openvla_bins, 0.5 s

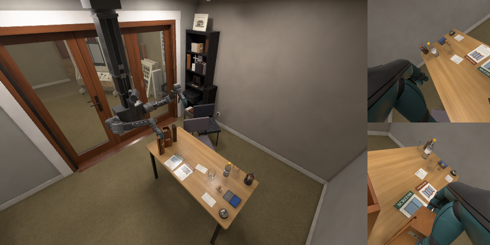R -275 171 1695, -1 78 62, 83 35 -43, 58, tips 15 8 125, 21 82 126, 4 79 125, -12 80 122. L -26 -225 1793, -1 79 62, -68 -46 57, 96, tips 15 12 123, 21 -106 124, 4 -106 125, -13 -107 122. Base. Camera 1465, 1 -79 -62

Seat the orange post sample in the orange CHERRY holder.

128 128 128 128 128 128 120 128 132 128 128 121 128 128 128 128 128 122 128 128 128 128 128 128 128 255 128 128 128 128 128 128 128 128 128 128 128 128 128 128 128
